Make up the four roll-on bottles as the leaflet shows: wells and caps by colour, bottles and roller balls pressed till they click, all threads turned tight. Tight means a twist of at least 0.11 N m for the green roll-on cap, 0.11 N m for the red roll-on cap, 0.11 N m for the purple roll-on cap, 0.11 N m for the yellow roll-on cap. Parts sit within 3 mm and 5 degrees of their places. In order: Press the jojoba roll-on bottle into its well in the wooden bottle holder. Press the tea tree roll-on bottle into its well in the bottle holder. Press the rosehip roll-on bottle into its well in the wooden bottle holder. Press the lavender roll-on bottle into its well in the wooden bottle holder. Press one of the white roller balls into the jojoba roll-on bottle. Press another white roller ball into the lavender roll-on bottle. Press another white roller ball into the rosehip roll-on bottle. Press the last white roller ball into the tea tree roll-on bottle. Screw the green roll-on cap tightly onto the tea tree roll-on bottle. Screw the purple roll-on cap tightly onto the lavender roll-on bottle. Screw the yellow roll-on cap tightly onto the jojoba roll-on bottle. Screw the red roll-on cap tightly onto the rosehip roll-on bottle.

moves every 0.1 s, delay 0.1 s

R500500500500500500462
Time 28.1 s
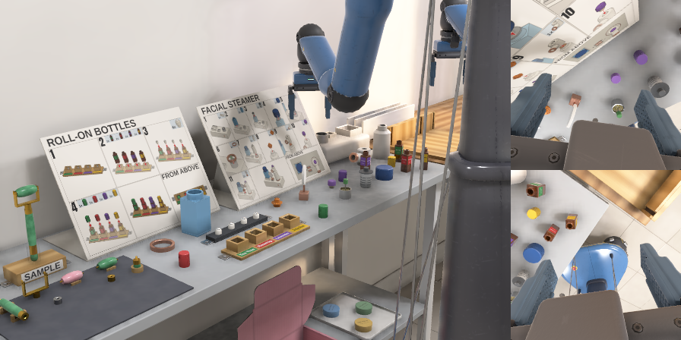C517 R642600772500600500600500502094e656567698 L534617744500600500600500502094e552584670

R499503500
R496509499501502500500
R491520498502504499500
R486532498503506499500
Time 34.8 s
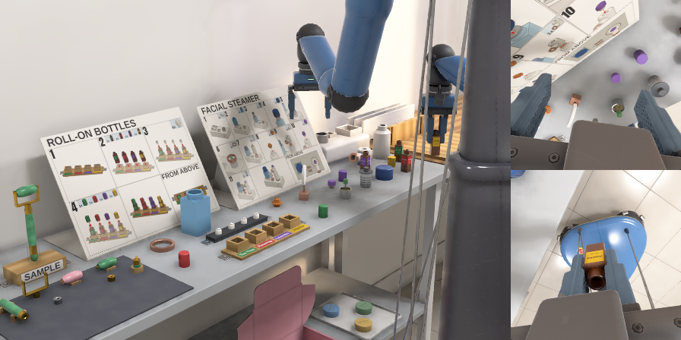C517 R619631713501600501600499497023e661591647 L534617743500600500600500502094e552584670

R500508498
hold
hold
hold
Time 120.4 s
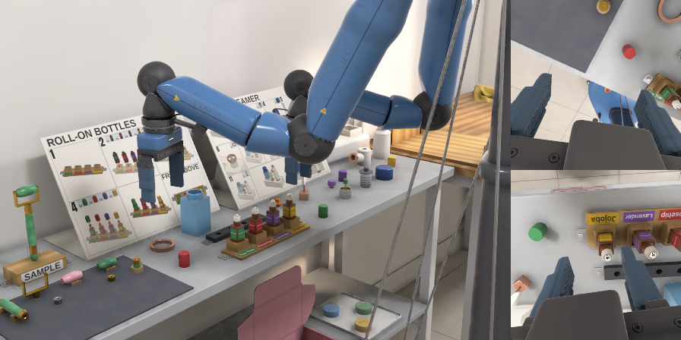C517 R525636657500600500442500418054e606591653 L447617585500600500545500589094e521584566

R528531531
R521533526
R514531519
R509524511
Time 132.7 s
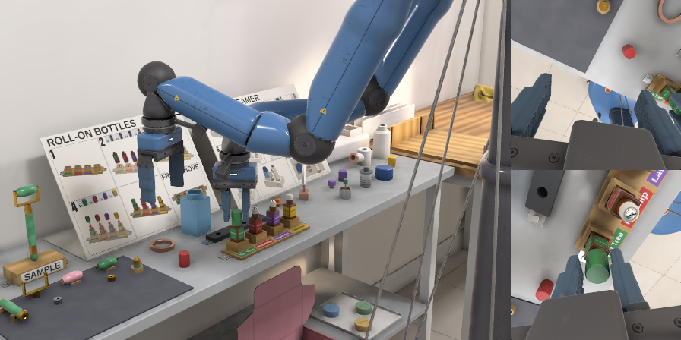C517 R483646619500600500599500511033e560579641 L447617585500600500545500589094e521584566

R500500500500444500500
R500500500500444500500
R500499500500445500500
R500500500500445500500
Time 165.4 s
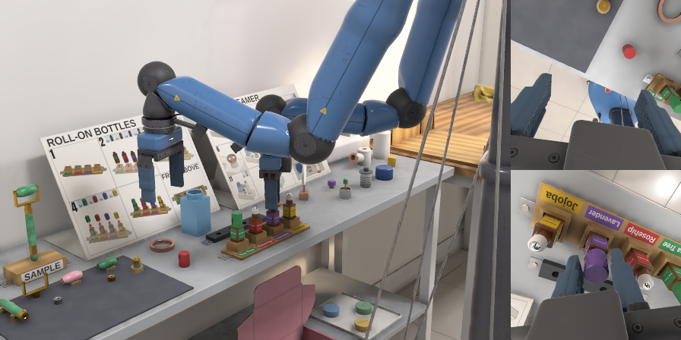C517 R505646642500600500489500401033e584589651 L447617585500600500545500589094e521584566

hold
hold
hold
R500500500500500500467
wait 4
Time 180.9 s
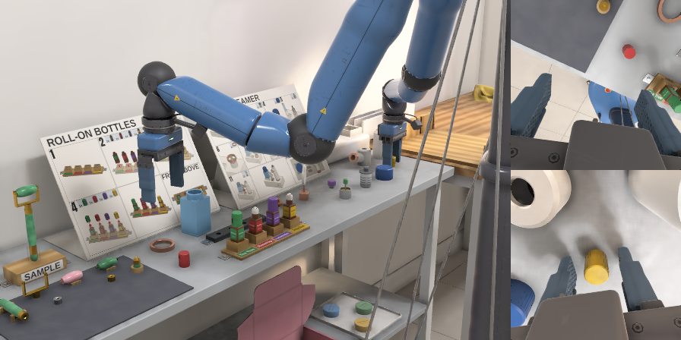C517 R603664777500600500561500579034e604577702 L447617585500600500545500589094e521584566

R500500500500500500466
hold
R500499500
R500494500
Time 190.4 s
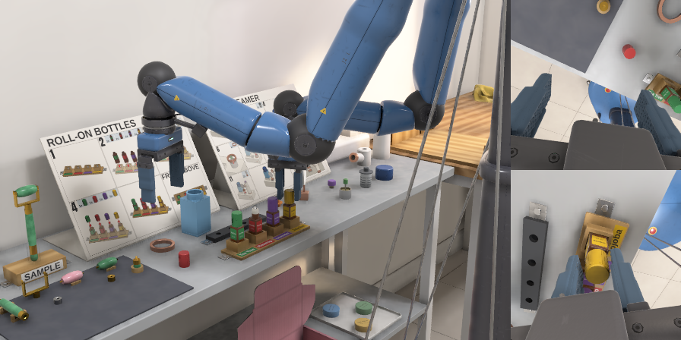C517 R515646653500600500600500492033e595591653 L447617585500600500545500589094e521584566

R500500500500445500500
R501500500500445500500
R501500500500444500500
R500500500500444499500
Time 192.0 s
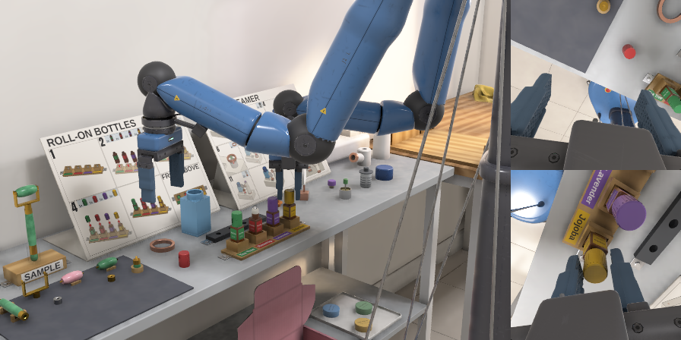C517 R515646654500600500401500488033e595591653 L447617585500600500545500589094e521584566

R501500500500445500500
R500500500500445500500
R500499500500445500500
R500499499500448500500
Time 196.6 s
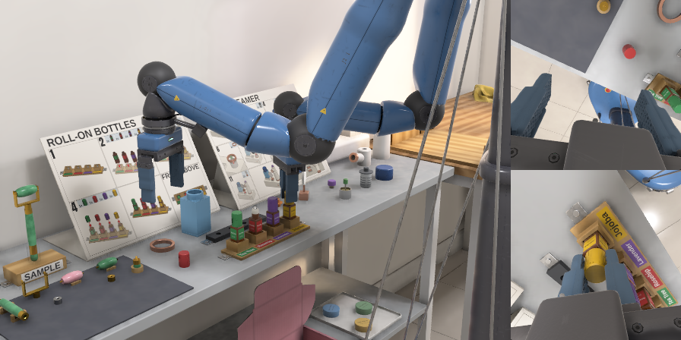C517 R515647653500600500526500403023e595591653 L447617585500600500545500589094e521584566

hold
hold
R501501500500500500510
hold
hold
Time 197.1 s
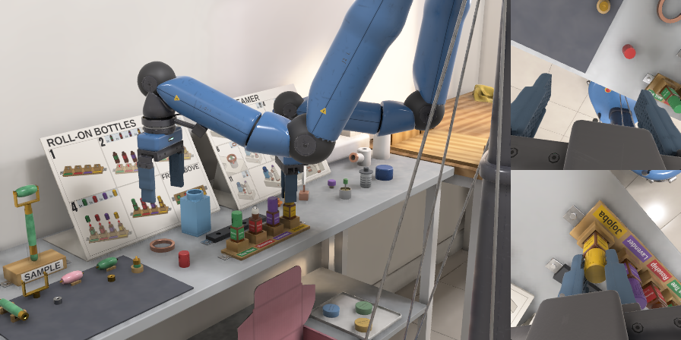C517 R515647653500600500520500402023e595591653 L447617585500600500545500589094e521584566

hold
hold
hold
R500499500500496500500
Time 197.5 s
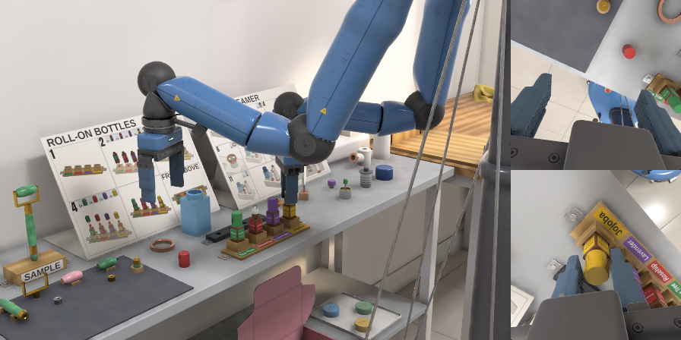C517 R515647653500600500520500402033e595591653 L447617586500600500545500589094e521584566

R500499500500476500500
R500499500500454500500
R500499500500445500500
R500499500500444500500
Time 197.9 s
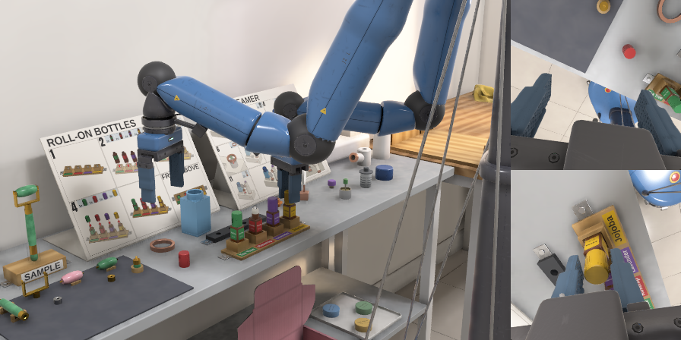C517 R515647653500600500570500428033e595591653 L447617585500600500545500589094e521584566

R500500500500443500500
R500500500500443500500
R500500500500443500500
R500499500500443500500
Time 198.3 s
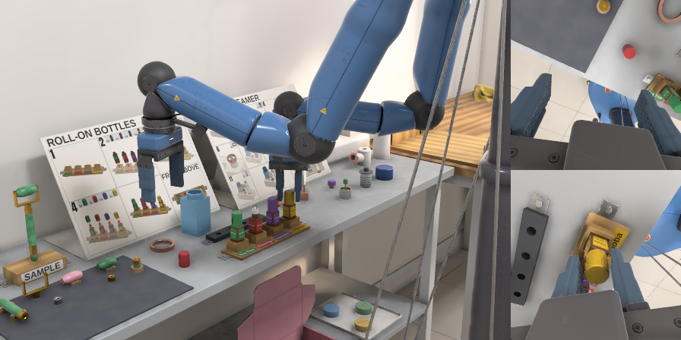C517 R515647653500600500600500506033e595591653 L447617585500600500545500589094e521584566

R500500500500443500500
R501500500500443500500
R501500500500444500500
R500499500500447500500
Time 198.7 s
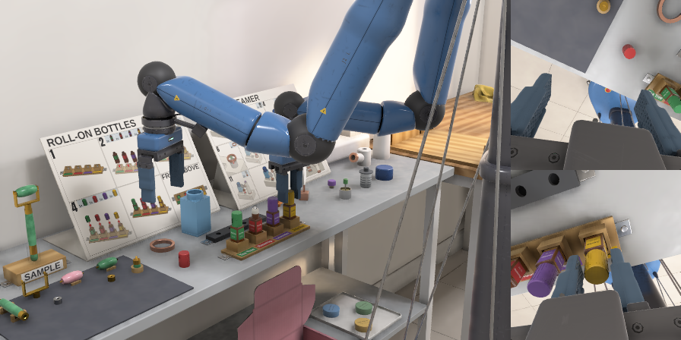C517 R515647653500600500561500579033e595591653 L447617585500600500545500589094e521584566

R500500500500467500500
R500500500500488500500
hold
hold
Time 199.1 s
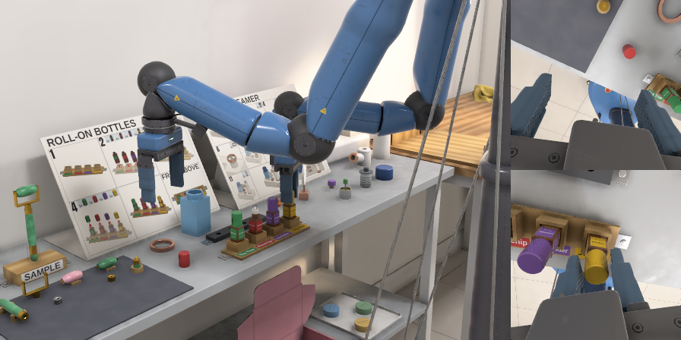C517 R515647653500600500534500594033e595591653 L447617585500600500545500589094e521584566

R500500500500501500467
hold
hold
hold
hold
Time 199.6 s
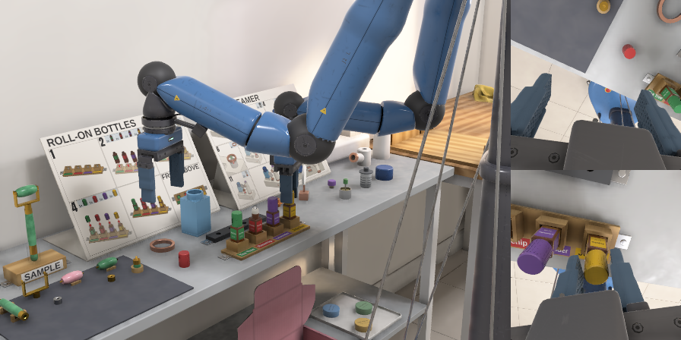C517 R515647653500600500535500594024e595591653 L447617585500600500545500589094e521584566

hold
R500499500500504500500
R500499500500524500500
R501499500500545500500
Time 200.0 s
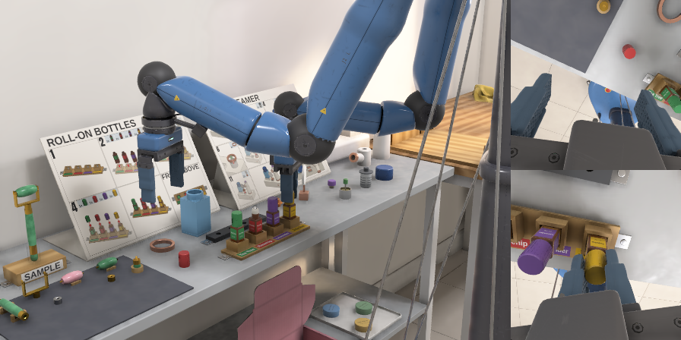C517 R515647653500600500542500591023e595591653 L447617585500600500545500589094e521584566

R501499500500555500500
R500499500500557500500
R500499500500557500500
R500499500500557500500
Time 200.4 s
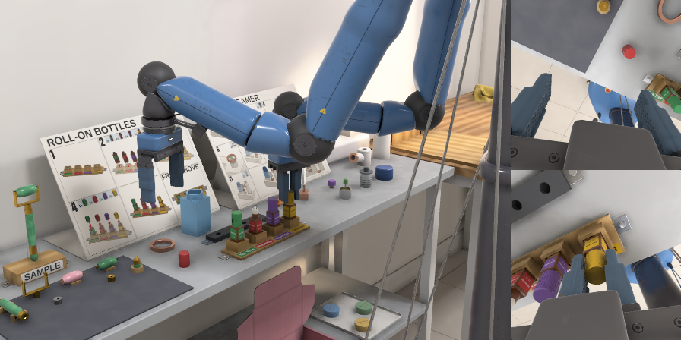C517 R515647654500600500595500532023e595591653 L447617585500600500545500589094e521584566

R500499500500558500500
R500500500500559500500
R500500500500559500500
R500500500500557500500
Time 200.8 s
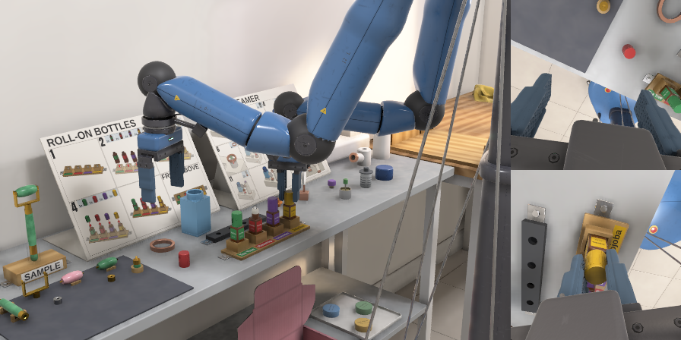C517 R515647653500600500586500449024e595591653 L447617585500600500545500589094e521584566

R500500500500551500500
R500500500500543500500
R500500500500532500500
R500500500500521500500
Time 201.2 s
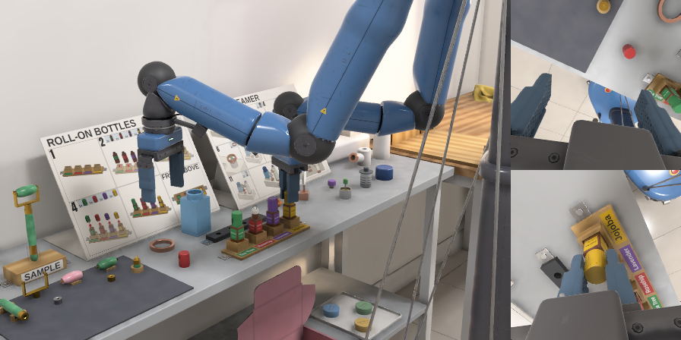C517 R515647653500600500534500406023e595591653 L447617585500600500545500589094e521584566

R500500500500511500500
hold
R501500500500502500500
hold
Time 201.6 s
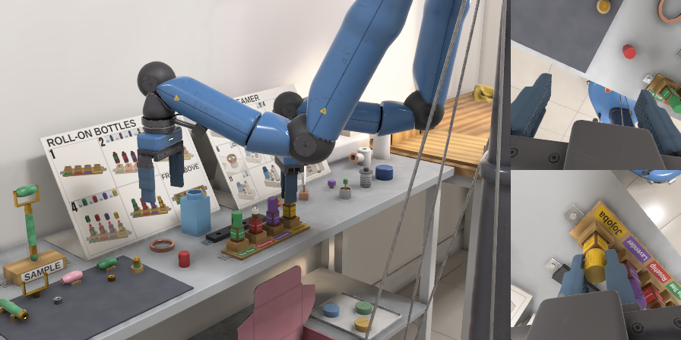C517 R515647653500600500521500402023e595591653 L447617585500600500545500589094e521584566

R501500500500501500529 L500500500500500500460
hold
hold
L501499500
hold
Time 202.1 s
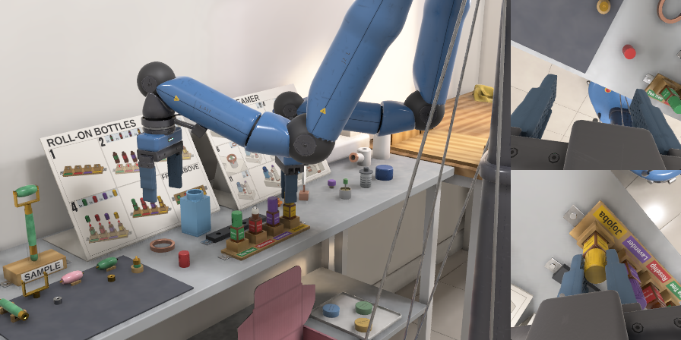C517 R515647653500600500521500402038e595591653 L447617585500600500545500589068e521584566

hold
hold
hold
R500499500 L500501500
R500494500 L501505503500497500500
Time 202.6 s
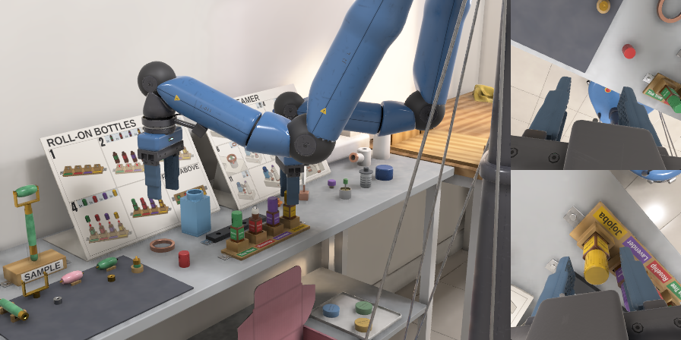C517 R515647653500600500521500402052e595591653 L447617586500600500545500589054e521584566

R500487500 L503510506500492500500
R500480501 L506520512500483500500
R499476503 L508530518500475500500
R496477511 L510539521500469500500
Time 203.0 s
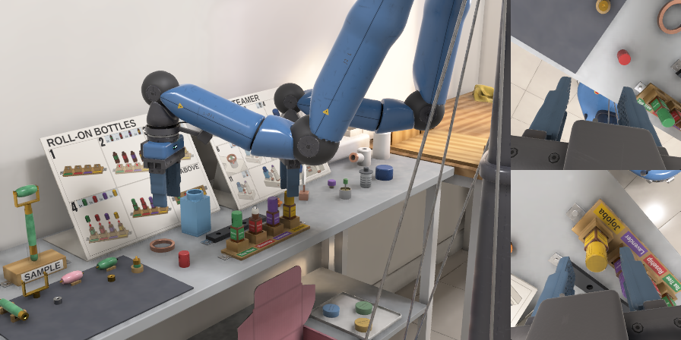C517 R515639654500600500521500402052e595591653 L449626590500600500522500598054e524585567

R493482520 L510544523500465501500
R489493529500499499500 L509546522500464501500
R487504535 L508544519501466500500
R487512533 L506538513501473500500
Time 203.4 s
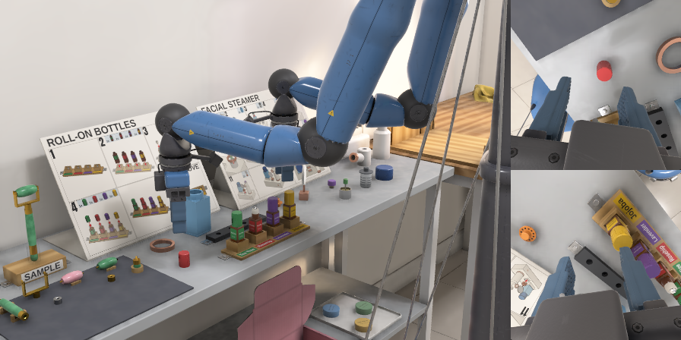C517 R511636666501600500521499402052e589590655 L454646600500600500470500596054e527586569

R489515527 L503530508500481500500
R493513518 L501520504500490501500
R496508510501499501500 L501512501
R498503504
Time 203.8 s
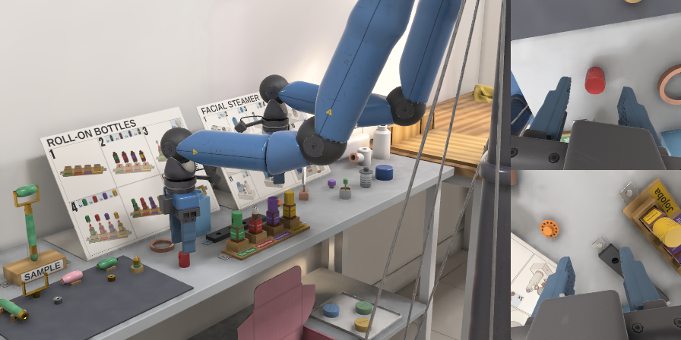C517 R507641674500600500522500402052e585589658 L454656602500600500454500589054e527586570

L501501499501500500500
hold
hold
hold
L500502500
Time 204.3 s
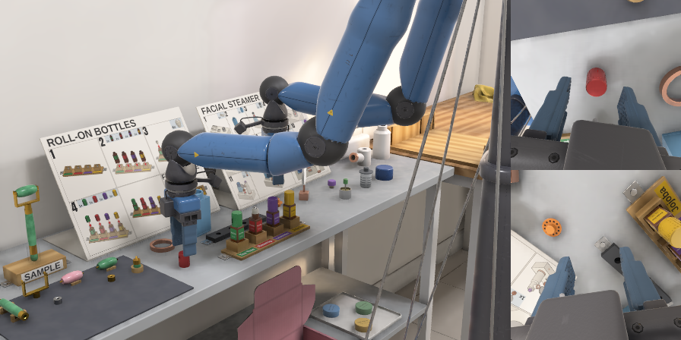C517 R507641675500600500522500403052e585589658 L455656602500600500454499589054e527586570

R501500500 L500504500
L499505500
L499505500
L500505500
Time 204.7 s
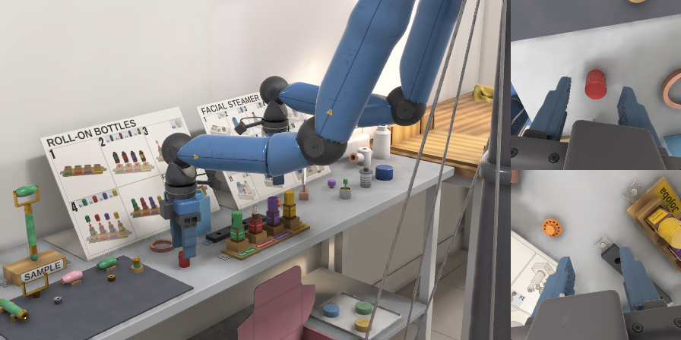C517 R507641675500600500522500403052e585589658 L454658602500600500454500589054e526585570

L500505500
L500505500499500500500
L500505500
L500506500
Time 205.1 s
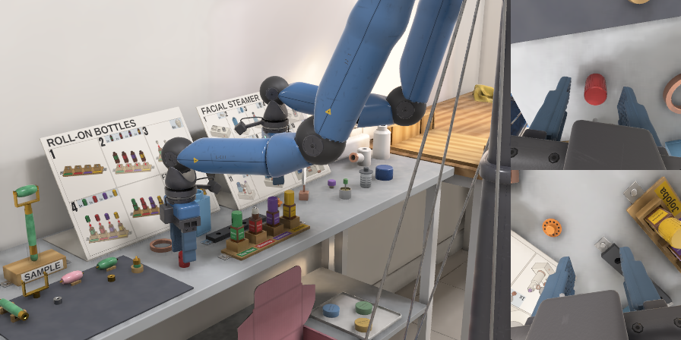C517 R507641675500600500522500403052e585589658 L454661602500600500454500589054e526585571

L500506500
L500505499
L500504500
hold
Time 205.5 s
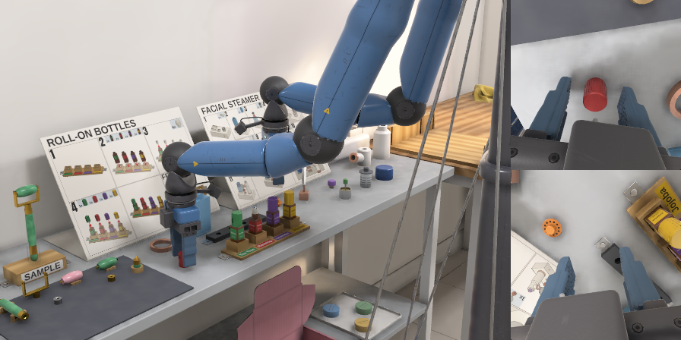C517 R507641675500600500522500403052e585589658 L454663602500600500454500589054e525585571

hold
hold
L500500499500500500460
L500500499500500500460
L500500500500500500460
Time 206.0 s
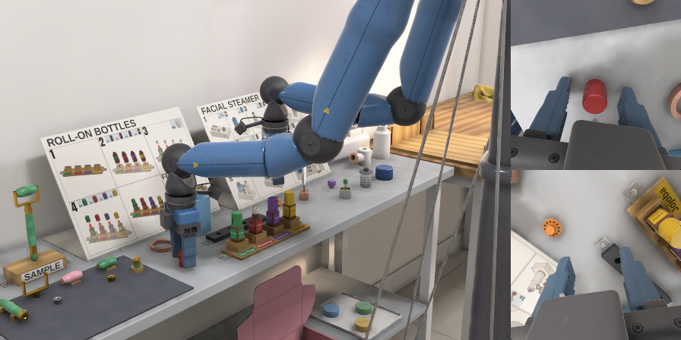C517 R507641675500600500522500403052e585589658 L454664602500600500454500589054e525585571

hold
L500499500500500500461
hold
L501500500
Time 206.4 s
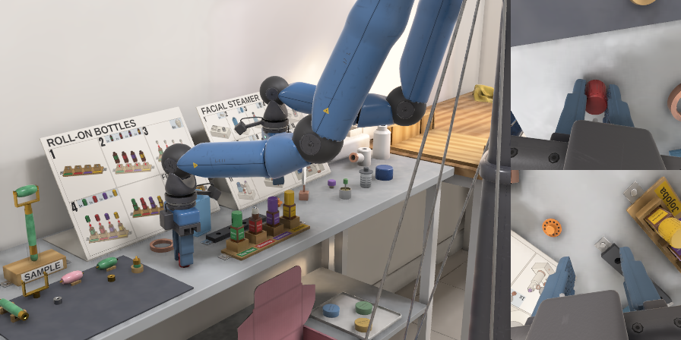C517 R507641675500600500522500403052e585589658 L454663602500600500454500589023e525585571

hold
L500497500
L500491500
L501483500500497500500
L504474502500491500500
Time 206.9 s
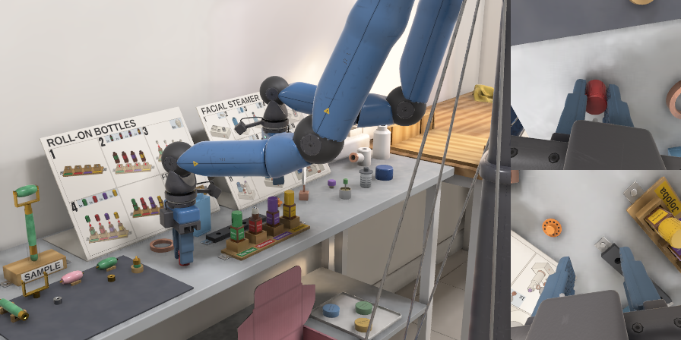C517 R507641675500600500522500403052e585589658 L454661602500600500453500588023e526585570

L509466507500482500500
L519460514500470500500
L528459520500461499500
L535461525500458499500
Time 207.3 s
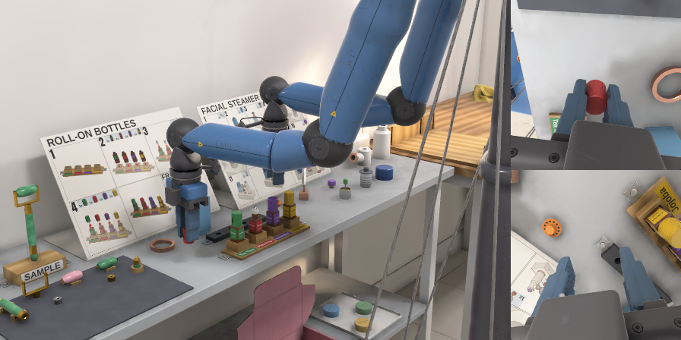C517 R507641675500600500522500403052e585589658 L460645606499600500426500567023e533587570

L539466528500458500500
L542472531500458500500
L543479532501458499500
L543490531501459499500
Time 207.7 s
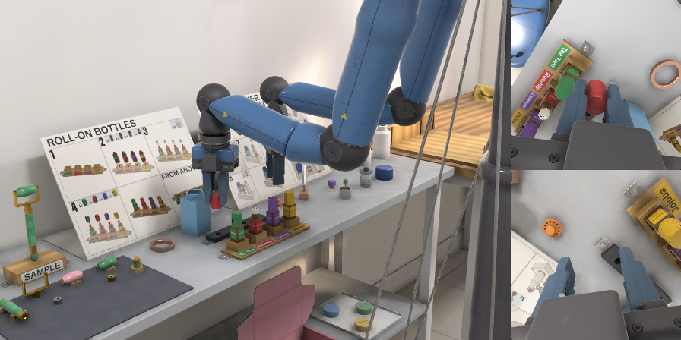C517 R507641675500600500522500403052e585589658 L477632618499600500401499510023e540589571

L539502528500463499500
L531513523500471499500
L521518516501480500500
L511517508501489500500
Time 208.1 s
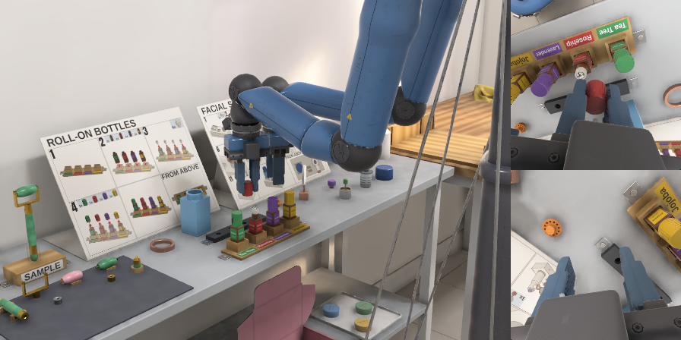C517 R507641675500600500522500403052e585589658 L492634629500600500408500462023e545590571

L504511503500496500500
L501505500
L500501500
hold
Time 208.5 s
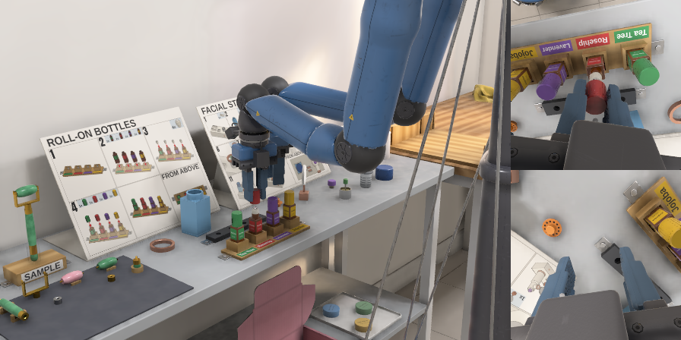C517 R507641675500600500522500403052e585589658 L494638631500600500410500456023e545590570

hold
L500502500
L500505500
L500508500
L500511500
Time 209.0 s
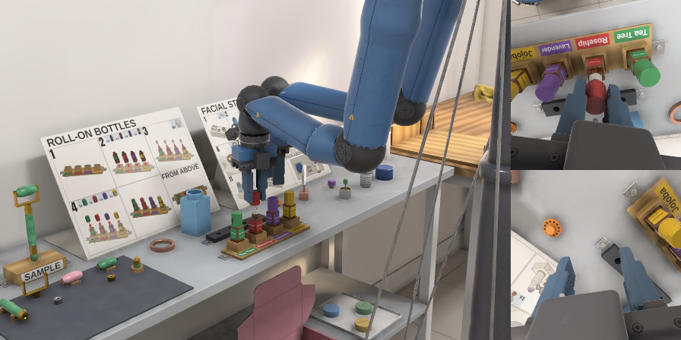C517 R507641675500600500522500403052e585589658 L494639631500600500410500456023e545590570

L500511500
L501510500
L500509500
L500507500501504500500
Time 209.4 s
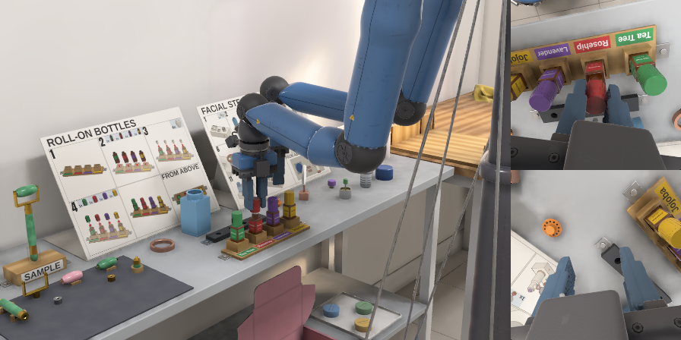C517 R507641675500600500522500403052e585589658 L494644631500600500410500456023e546590570

L500504500501523500500
L500505500500543500500
L499502501500553500500
L500500501500555500500
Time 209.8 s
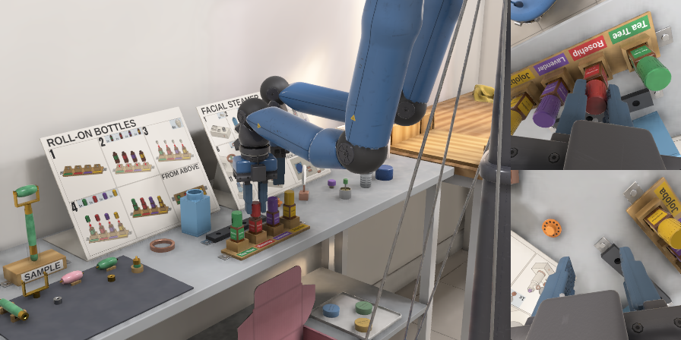C517 R507641674500600500522500403052e585589658 L494646631500600500400500498023e546590570

L500500501500555500500
L500500501500555500500
L500500501500555500500
L500500501500555500500
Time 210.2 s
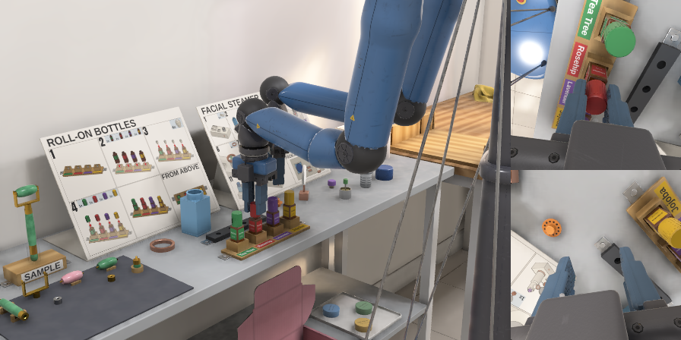C517 R507641675500600500522500403052e585589658 L494646631500600500431500573023e546590570

L500500501500556500500
L500500501500556500500
L500500501501555500500
L501500500501555500500
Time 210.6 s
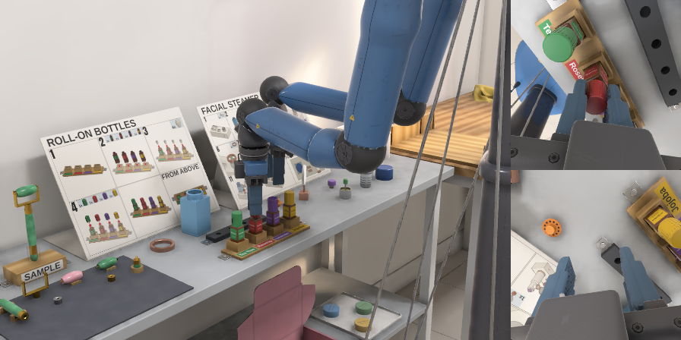C517 R507641675500600500522500403052e585589658 L494646631500600500508500600023e545590570

L501500500500555500500
L501500500500555500500
L500500500501555500500
L500500500500555500500
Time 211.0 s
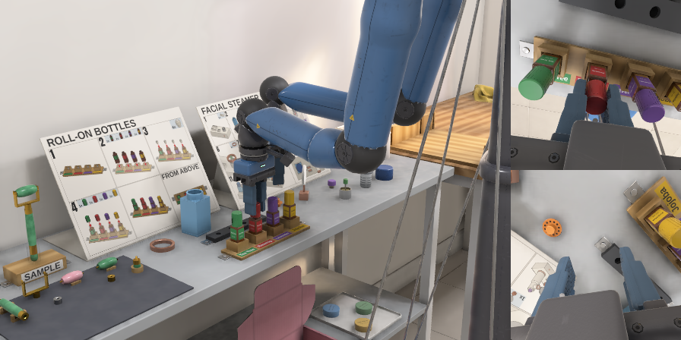C517 R507641675500600500522500403052e585589658 L494646631500600500579500561023e546590570

L500500500500555500500
L500500500501555500500
L500500500500555500500
L500500500500555500500
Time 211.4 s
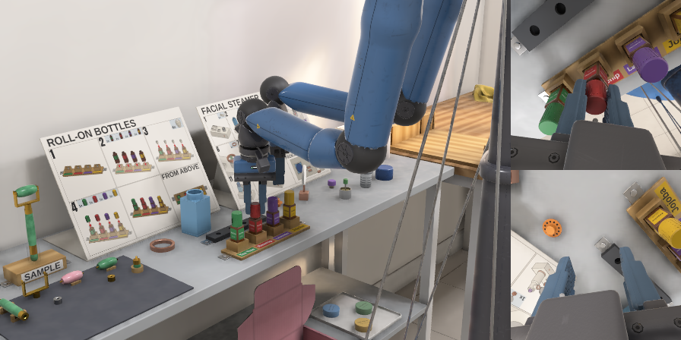C517 R507641675500600500522500403052e585589658 L494646631500600500599500483023e546590570

L500500500500555500500
L500500500500555500500
L500500500500555500500
L499500500500555500500
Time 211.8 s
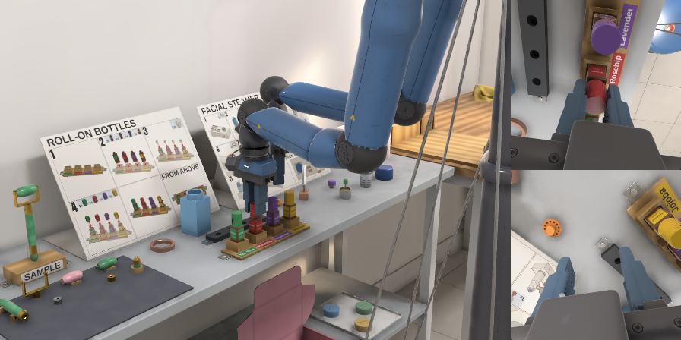C517 R507641675500600500522500403052e585589658 L494646631500600500554500416023e546590570

L499500500500555500500
L499500500500554500500
L499500500500549500500
L499500500500542500500
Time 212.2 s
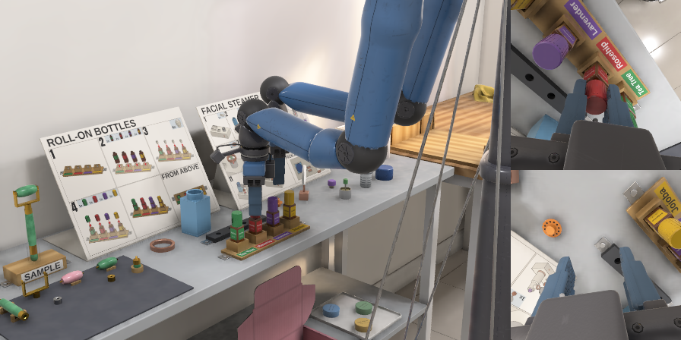C517 R507641675500600500522500403052e585589658 L494646631500600500476500403023e546590570

L499500501500531500500
L499500501500519500500
L499500501500509500500
L499500501500503500500
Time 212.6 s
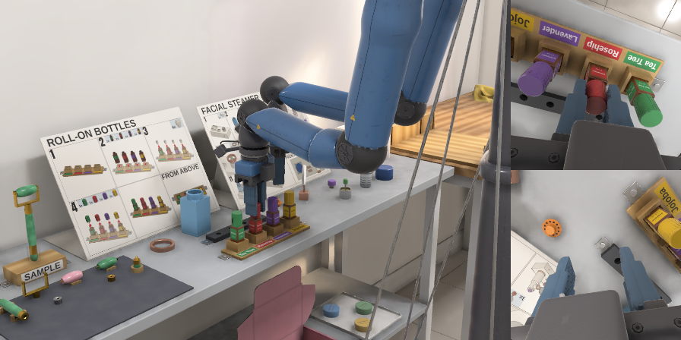C517 R507641674500600500522500403052e585589658 L494646631500600500440500420023e546590570

hold
hold
L500500500500500500500
hold
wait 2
